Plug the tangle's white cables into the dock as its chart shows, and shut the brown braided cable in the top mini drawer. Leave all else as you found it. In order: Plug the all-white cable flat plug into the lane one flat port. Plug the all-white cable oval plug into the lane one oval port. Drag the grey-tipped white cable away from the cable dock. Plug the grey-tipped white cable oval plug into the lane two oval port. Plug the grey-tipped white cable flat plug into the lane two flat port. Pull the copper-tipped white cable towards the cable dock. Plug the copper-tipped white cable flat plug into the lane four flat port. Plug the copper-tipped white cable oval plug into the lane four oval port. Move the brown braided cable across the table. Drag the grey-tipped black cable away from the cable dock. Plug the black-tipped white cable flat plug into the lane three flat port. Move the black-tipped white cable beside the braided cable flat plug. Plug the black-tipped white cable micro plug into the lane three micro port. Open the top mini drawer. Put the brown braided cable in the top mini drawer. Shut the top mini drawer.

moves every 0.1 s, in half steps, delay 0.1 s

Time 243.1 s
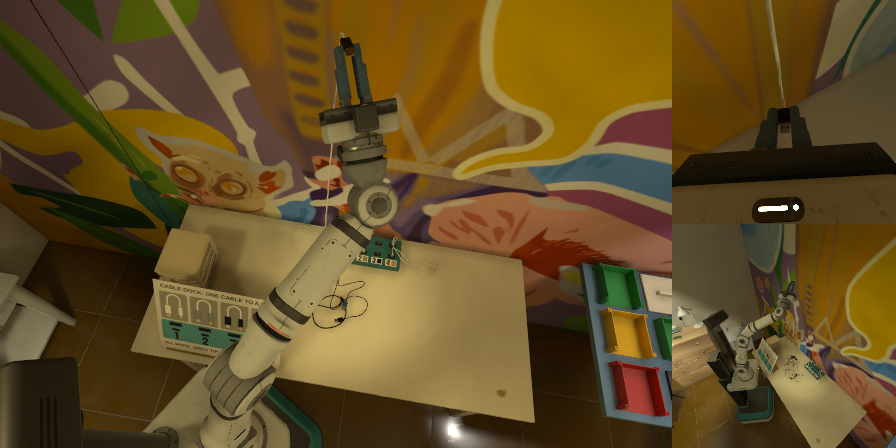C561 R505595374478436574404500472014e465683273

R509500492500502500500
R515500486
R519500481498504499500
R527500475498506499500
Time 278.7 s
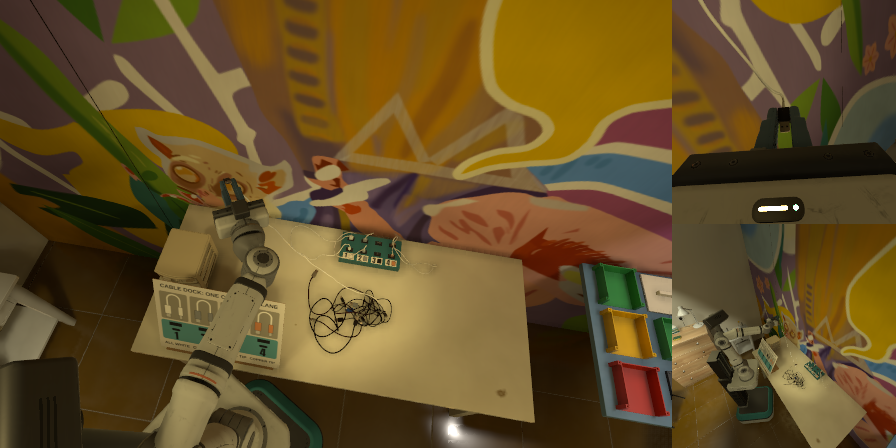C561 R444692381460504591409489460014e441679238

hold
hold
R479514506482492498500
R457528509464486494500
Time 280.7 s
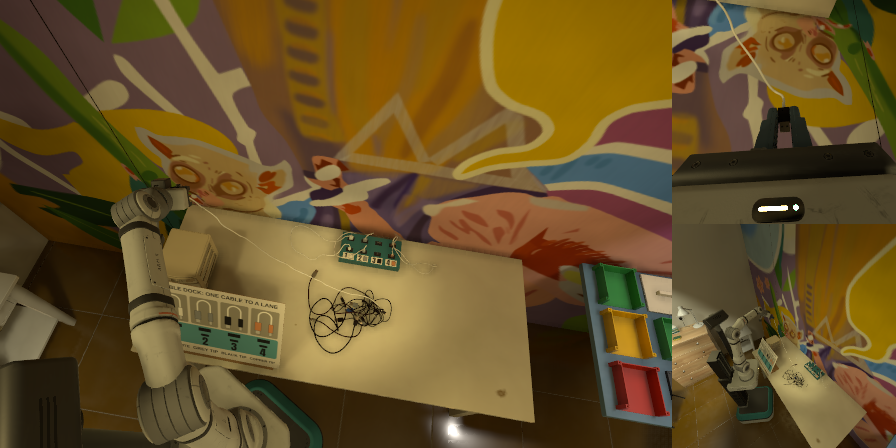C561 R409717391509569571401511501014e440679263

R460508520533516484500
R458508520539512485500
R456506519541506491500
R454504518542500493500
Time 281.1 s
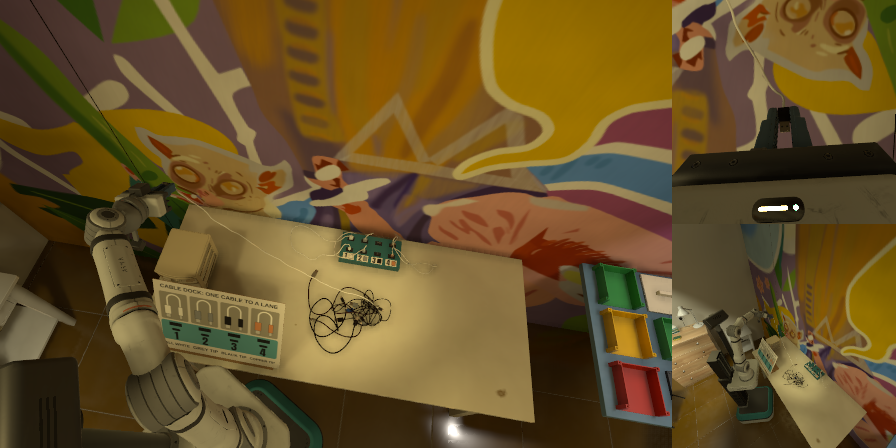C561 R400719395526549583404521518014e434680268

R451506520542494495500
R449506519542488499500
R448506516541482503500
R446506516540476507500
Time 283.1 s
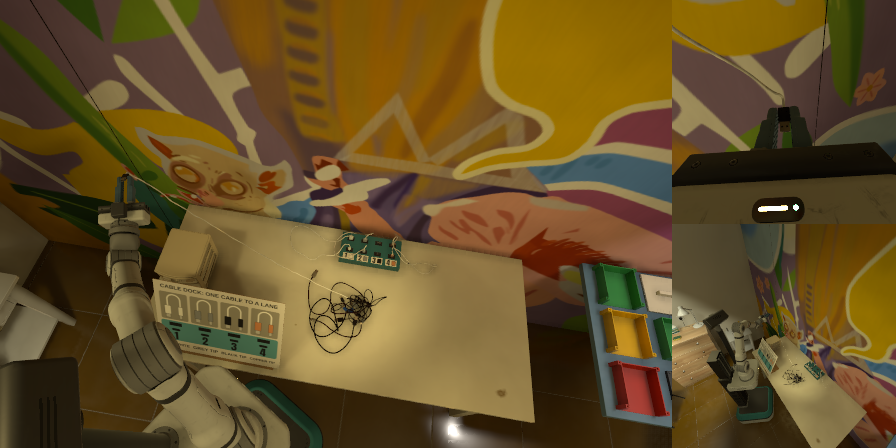C561 R369724404486482597401500485014e424685282

hold
hold
R516500497498506499500
R535502495497516501500
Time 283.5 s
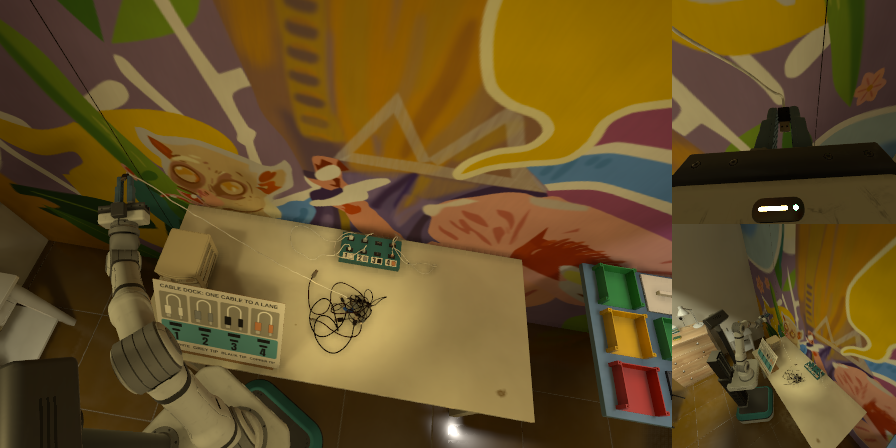C561 R369724404486482597401500485014e424685282

R565502490495528503500
R589504487492540504500
R616504482491552503500
R632506479488560504500
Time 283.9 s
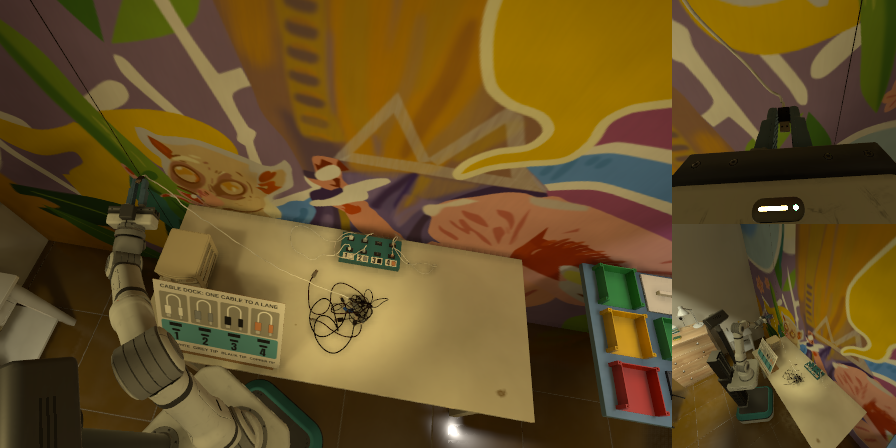C561 R382724402505486599400498504014e425684279

R639508475488564504500
R640508473490564505500
R640508471490564505500
R636512472487562506500
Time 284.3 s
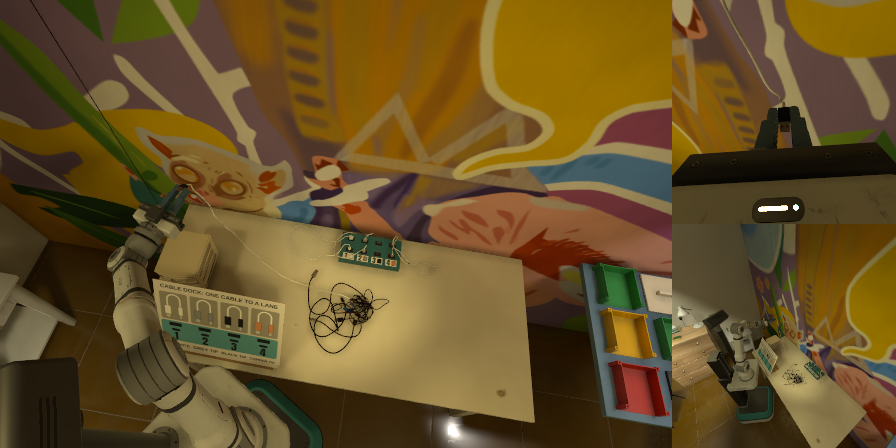C561 R411726397547495588412497547014e428683277

R629522474489558507500
R623534480491552508500
R616552488492544510500
R610566492494536511500
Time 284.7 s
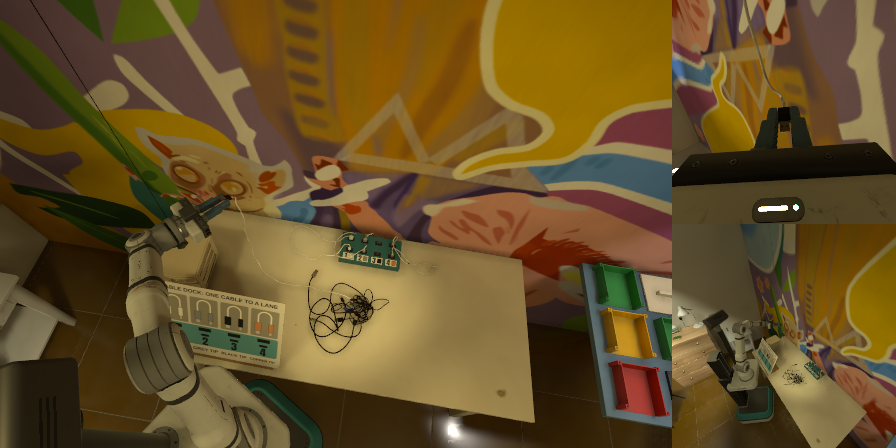C561 R439730392579504561439499579014e429684282

R602578496496532511500
R599582499496528513500
R598584503496526513500
R599584501497526514500
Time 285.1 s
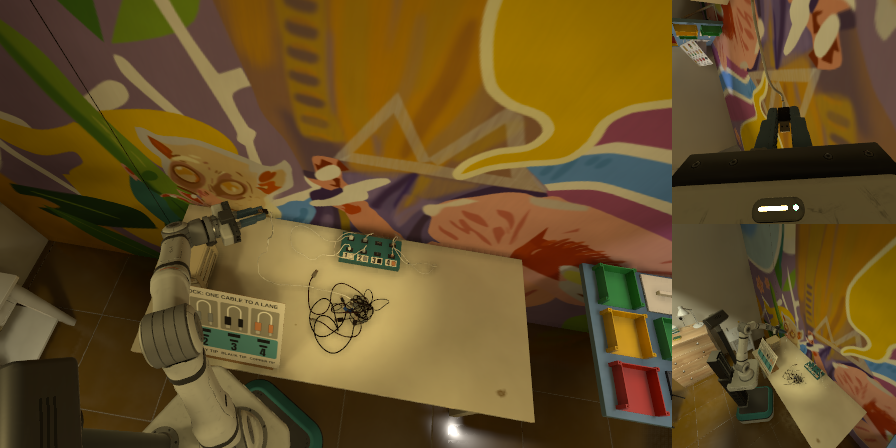C561 R462746392591514540460498592014e432688293

R597584501497526514500
R595582500496526513500
R595582500496526513500
R594582502496526513500
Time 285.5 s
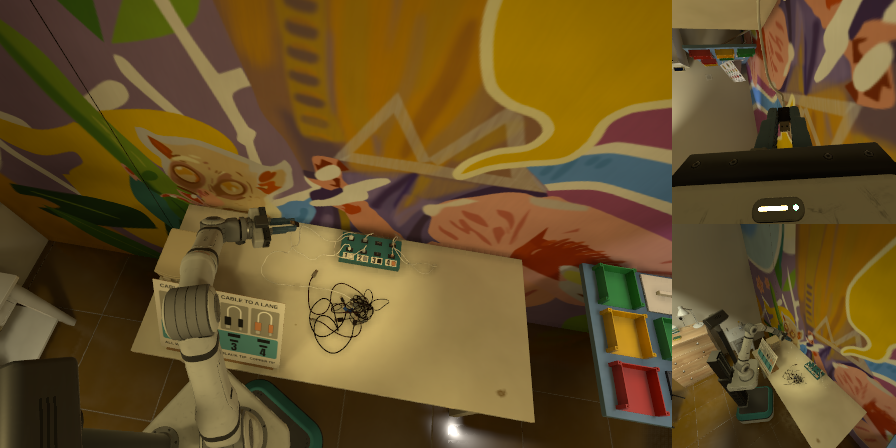C561 R484765392595524521479497598014e438695306

R592584501497526514500
R587584499497524514500
R570582498498520512500
R551584500499516510500
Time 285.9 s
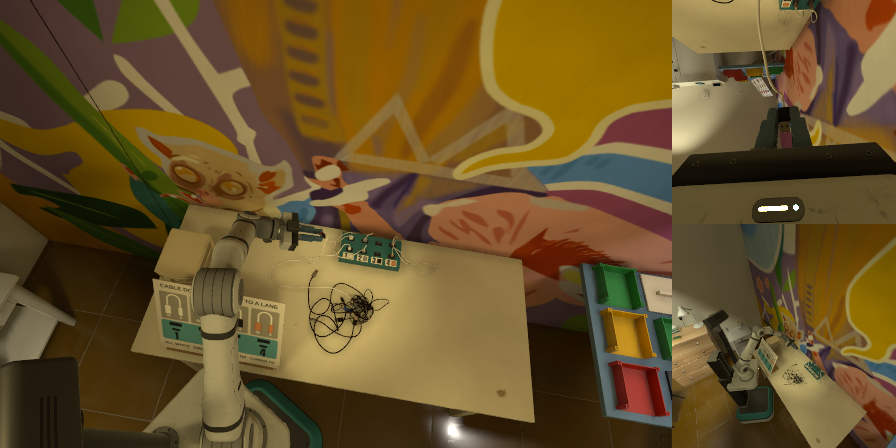C561 R504783393594534501499499600014e447705319

R527584501499510510500
R506586500499504508500
R489586501499502508500
R477586501499500508500
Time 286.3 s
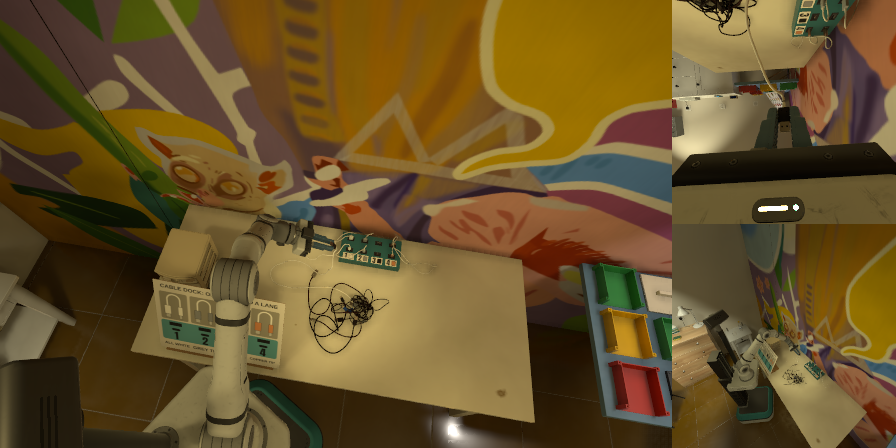C561 R511802393591540493508500600014e451715329

R468582502502500507500
R462578500502500507500
R453574501501500509500
R446572503501500509500
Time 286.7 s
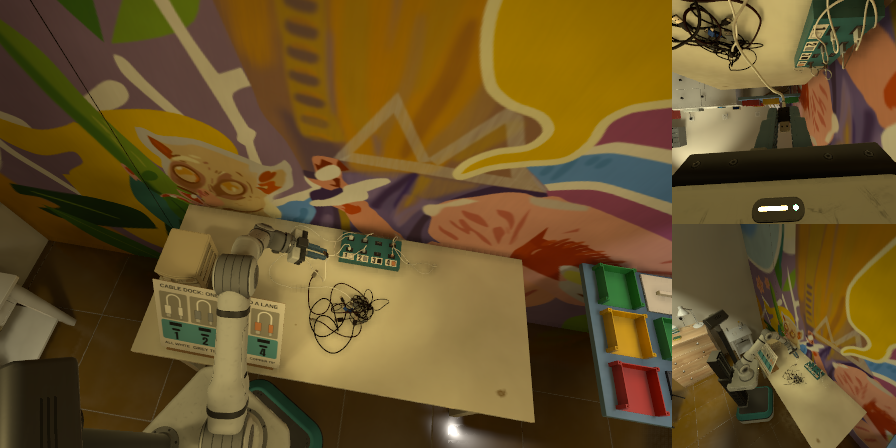C561 R505820393589545493508500600014e449724335

R442570502500500506500
R442570504500498506500
R440568503501500509500
R438564502501500509500
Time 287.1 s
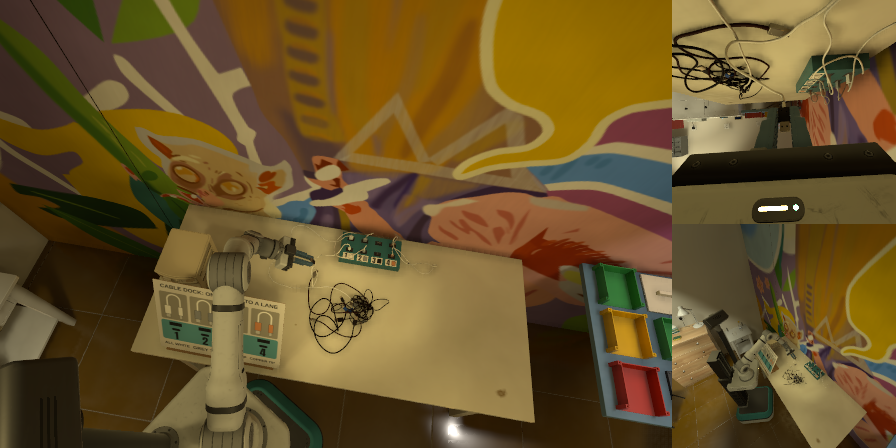C561 R493836394587550493508500600014e443733341

R434560503499500508500
R432554507500500506500
R437544506502500507500
R444536504502500507500
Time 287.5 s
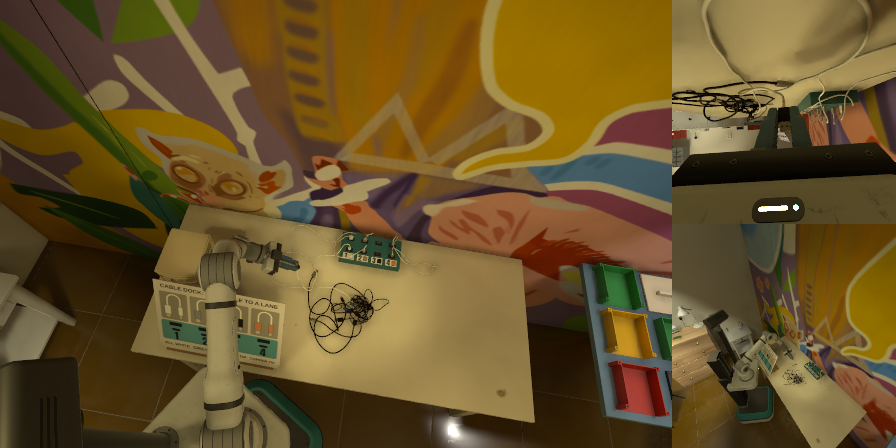C561 R478849394584554493508500600014e435742344

R459524503
R476514503499500502500
R489508501499500502500
hold
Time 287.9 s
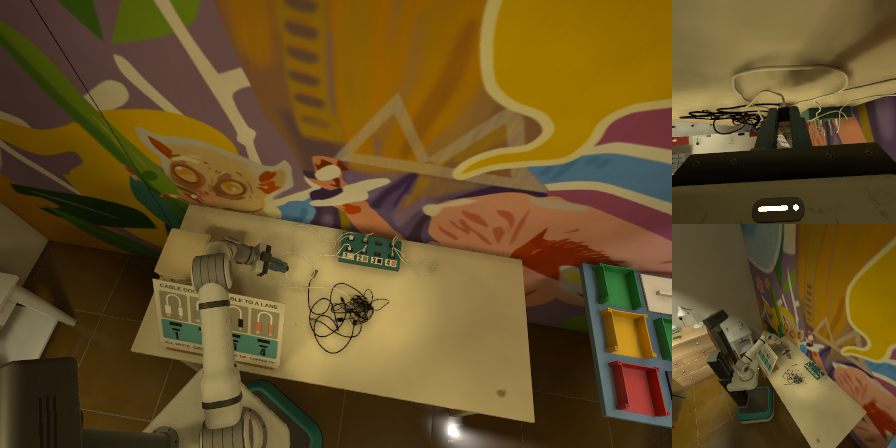C561 R469855395582557493508500600014e430746345

hold
hold
R497504501
R494510500500500500510
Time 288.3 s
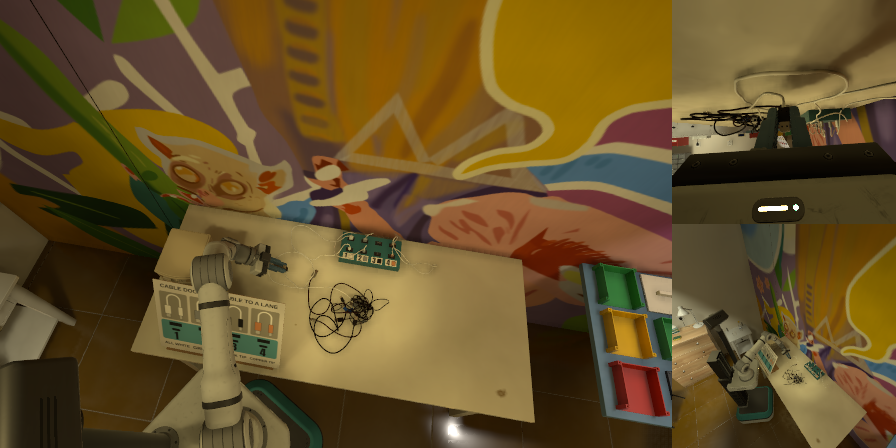C561 R469856395582557493508500600014e429746345

R494510500500500500505
hold
hold
R500500500501500503500
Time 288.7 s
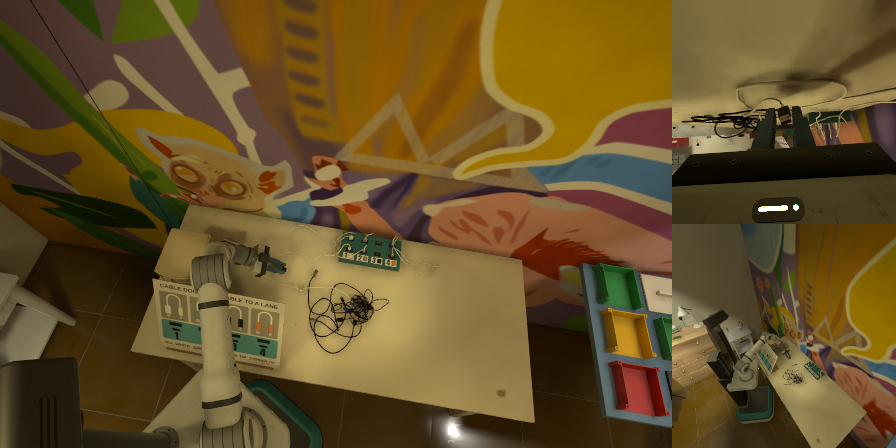C561 R468857395582557493508500600019e429748346

R493506502503500511500
R484512503501500522500
R482512503501500522500
R484508503501500515500
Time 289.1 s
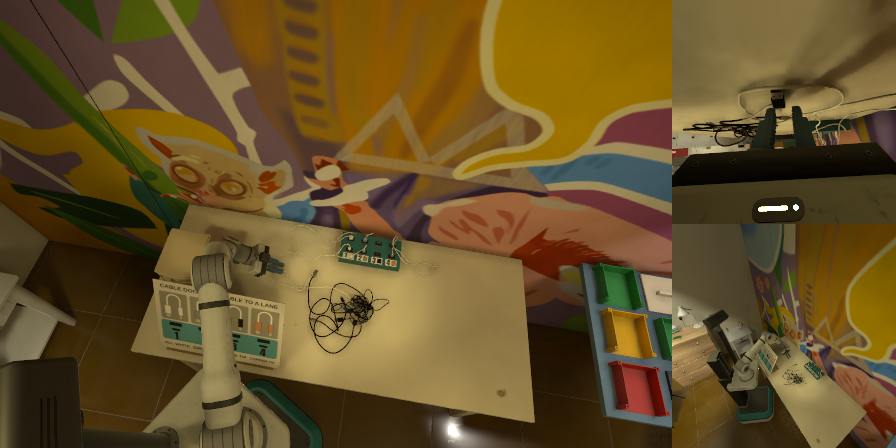C561 R465859396575565494508500600019e430746345

R489504501501500509500
R496502501
hold
hold
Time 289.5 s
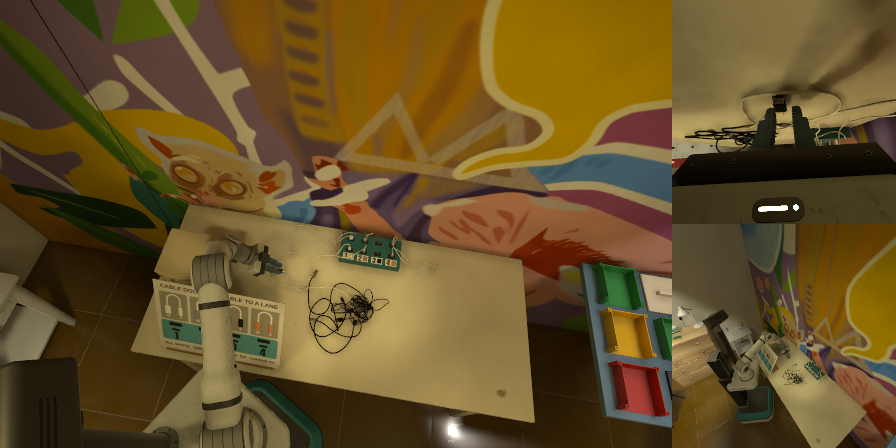C561 R464860396572570494508500600019e430744345

hold
hold
R501502498
hold
hold
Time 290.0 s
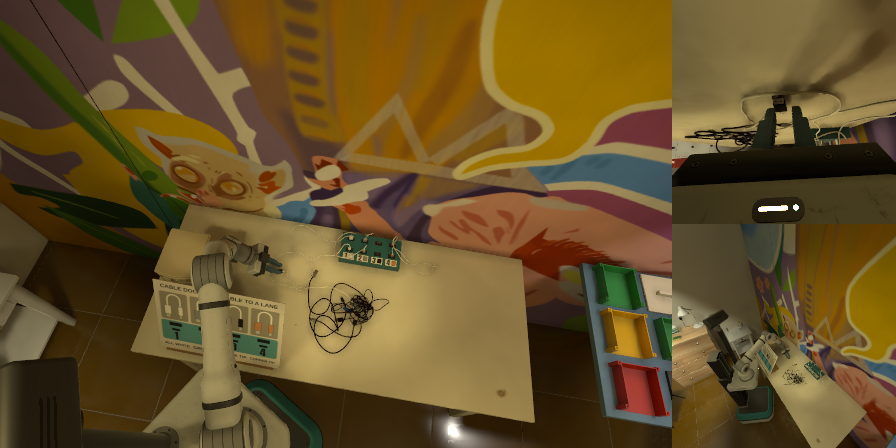C561 R464860396572570494508500600019e430744345

R502502501
R502500501
R500490500
R500476500499500504500
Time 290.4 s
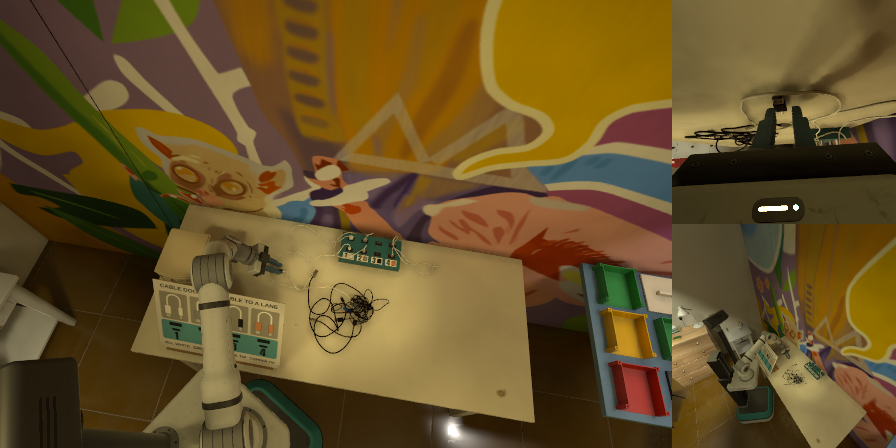C561 R464860396572569494508500600019e430744345

R498464499500500513500
R496458499503500524503
R492462499504498539500
R489472501502498551500
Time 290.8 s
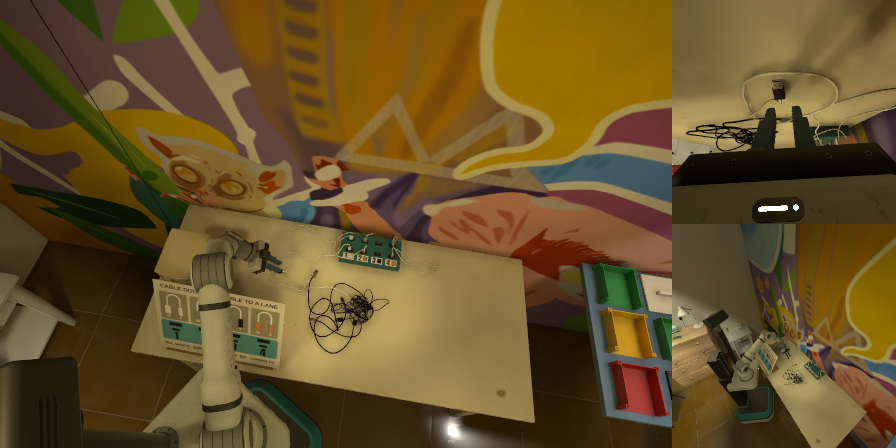C561 R463853396565576495508500600019e433736341

R489478501502500556500
R489482501502500556500
R490488499503498554500
R494498500502498549500
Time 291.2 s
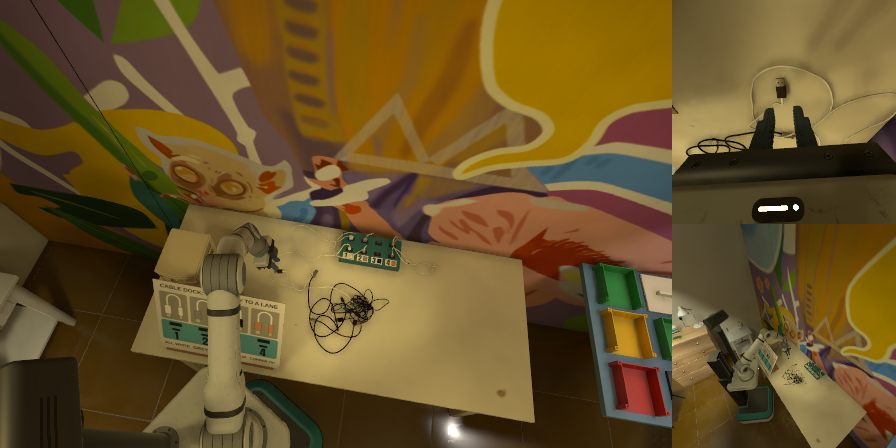C561 R461848396531595497506501600022e444723335

R500506500501500547500
R503514499501500547500
R503516497503498547500
R503516497503498547503
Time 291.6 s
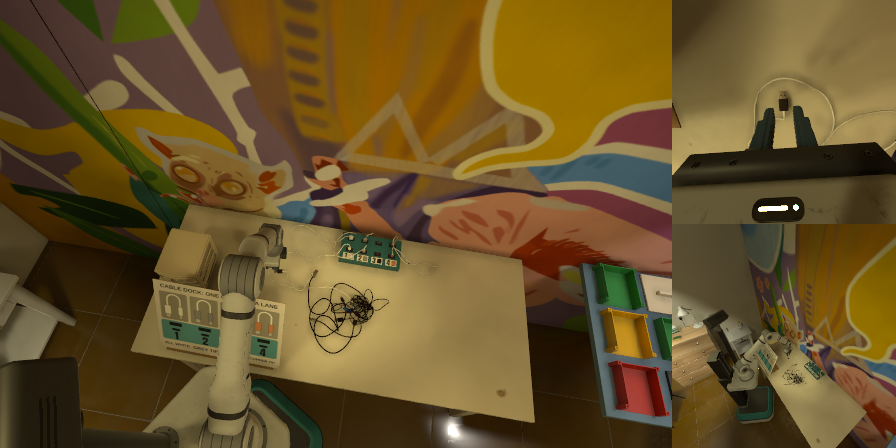C561 R461849396496600498505502600022e455722334

R503516497502498551500
R503516497502498556500
R505514497505500561500
R506512496505500561500
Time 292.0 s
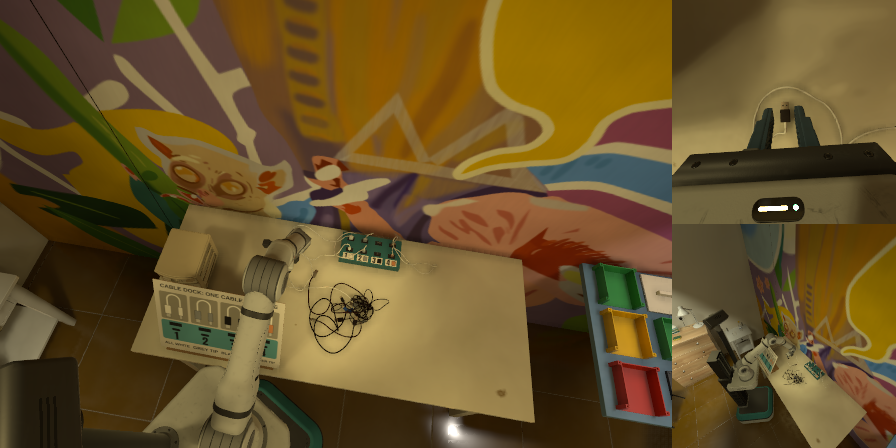C561 R461853395459591499502502600025e469729336

R506510496504498558500
R505510497502498551500
R505508497502498539500
R503504497503500524500
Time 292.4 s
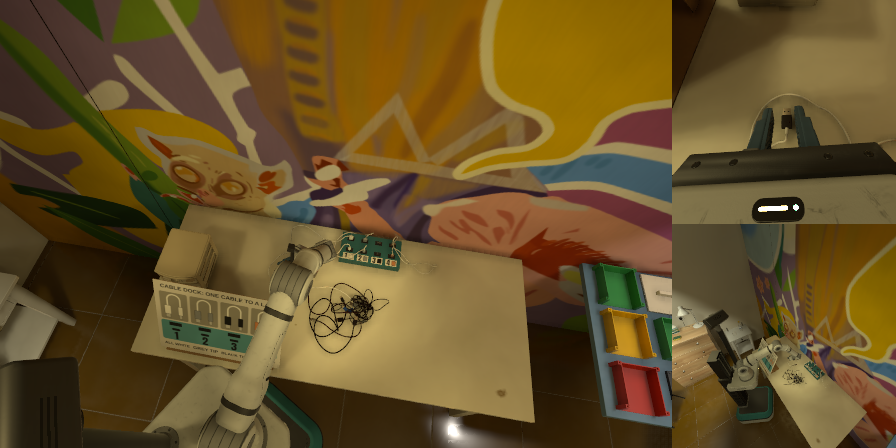C561 R463855394425566500501501600025e483745338

R501500498501500511500
hold
hold
R500500500
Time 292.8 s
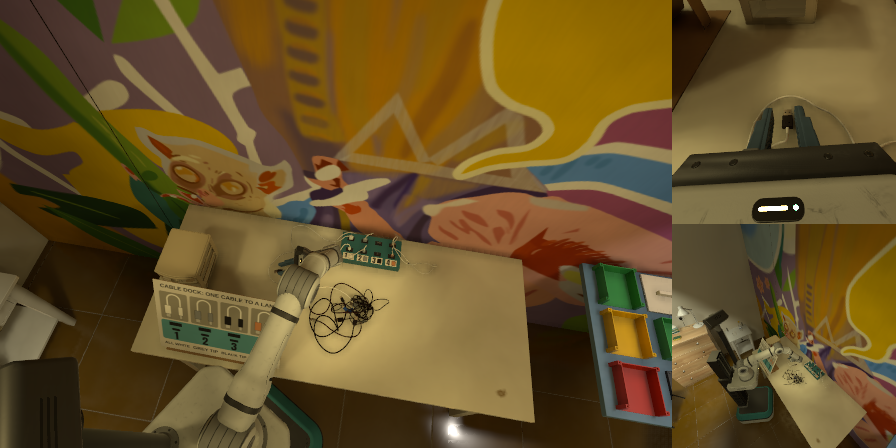C561 R463855394418557500500500600025e486751339

hold
R500506500500502500500
R499512502500504500500
R499518502500504500500
R499520502500504500500
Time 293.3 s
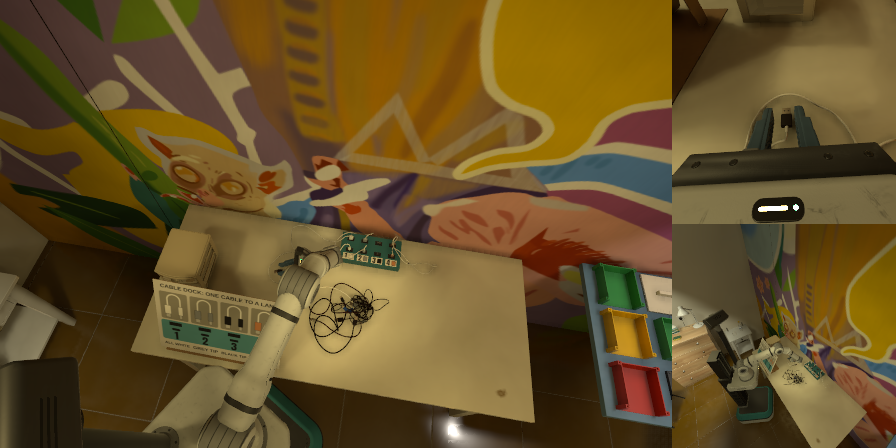C561 R463857394418557502502500600025e486752339

R499518502
R499512502500502500500
R500506500
hold
